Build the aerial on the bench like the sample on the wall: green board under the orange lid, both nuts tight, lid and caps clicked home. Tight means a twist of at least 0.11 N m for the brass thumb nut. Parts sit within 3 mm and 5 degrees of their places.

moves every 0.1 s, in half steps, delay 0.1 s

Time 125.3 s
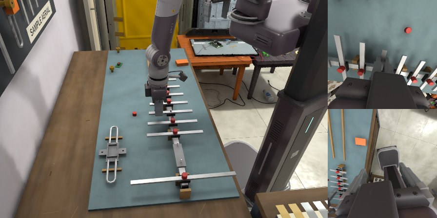C538 R564601548501600500585499553094e602487538 L498648435501600500490500599010e519525445

hold
hold
L502498499501500502512
hold
hold
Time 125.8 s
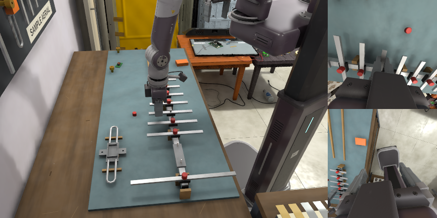C538 R564601548501600500585499553094e602487538 L498648435501600500490500599023e519525445

L503494501
L501478502
L495464503498504501507
L481470510500514500500
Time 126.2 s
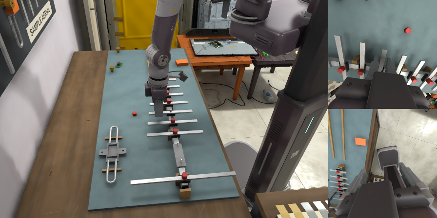C538 R564601548501600500585499553094e602487538 L498646435500600500490500599022e520524445

L463484520500526500500
L444498530502544499500
L429510536502558499500
L422522540501558502500
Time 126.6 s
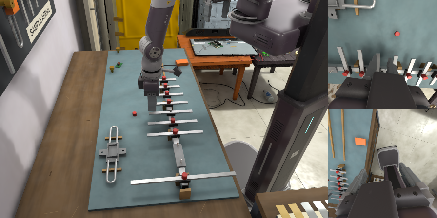C538 R564601548501600500585499553094e602487538 L490643438501600500508500600029e517522449

L430532538501548502500
L447536529501528502500
L468532517
L486520508
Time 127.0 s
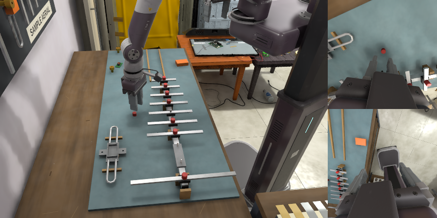C538 R563601548501600500585499553094e602487538 L476649446501600500541500591029e509532455

hold
hold
hold
hold
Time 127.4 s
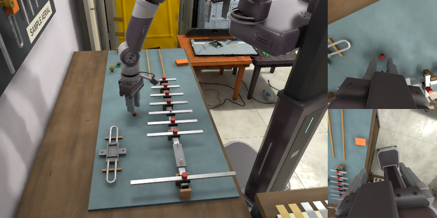C538 R564601548501600500585499553094e602487538 L474652447501600500541500591029e508535455

hold
L504498498
hold
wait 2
L502512499
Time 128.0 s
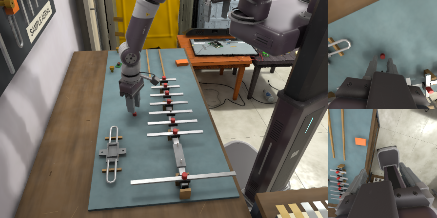C538 R564601548501600500585499553094e602487538 L474652447500600500541500591029e508535455

L502526499
L504534500
L504530500
L503518501
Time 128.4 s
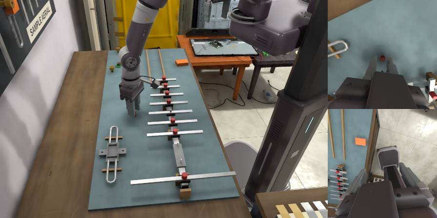C538 R564601548501600500585499553094e602487538 L474656447501600500541500591029e508539455

L503506501500502500470
hold
L502500499
hold
